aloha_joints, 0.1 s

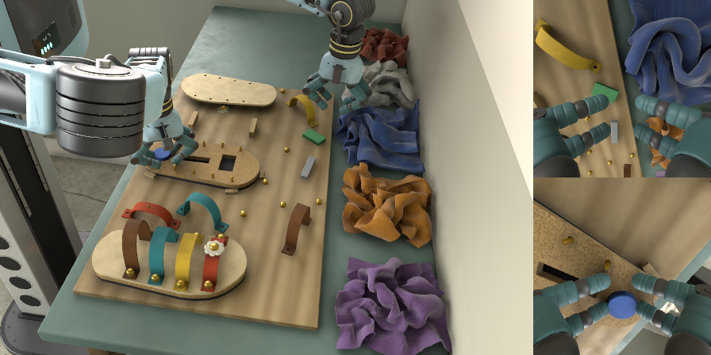R joints 94 19 -114 124 -100 69 77, 291 -22 21, 0 0 -100, -87 -49 0, 19, tips 19 -19 107, 19 17 107, -19 22 109, -19 -22 109. L joints 87 13 -93 44 -89 86 19, 620 136 90, 0 -1 -100, 98 -20 0, 25, tips 19 20 110, 19 -21 109, -19 -20 110, -19 20 109. Torso joints 660. Base. Camera 569 -697 663, -7 72 -69, 99 14 4
[1.524, 0.226, -1.617, 0.771, -1.558, 1.493, 0.339, 0.22, 0.019, 0.020, 0.110, 0.019, -0.021, 0.109, -0.019, -0.020, 0.110, -0.019, 0.020, 0.109, 1.644, 0.328, -1.992, 2.160, -1.741, 1.208, 1.336, 0.17, 0.019, -0.019, 0.107, 0.019, 0.017, 0.107, -0.019, 0.022, 0.109, -0.019, -0.022, 0.109, 0.660, 0.000, 0.000, 0.000]

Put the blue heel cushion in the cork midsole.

[1.524, 0.225, -1.617, 0.769, -1.558, 1.493, 0.339, 0.22, 0.019, 0.020, 0.110, 0.019, -0.021, 0.109, -0.019, -0.019, 0.109, -0.019, 0.020, 0.109, 1.643, 0.328, -1.993, 2.159, -1.741, 1.208, 1.335, 0.32, 0.019, -0.028, 0.112, 0.019, 0.027, 0.112, -0.019, 0.027, 0.112, -0.019, -0.027, 0.112, 0.660, 0.000, 0.000, 0.000]
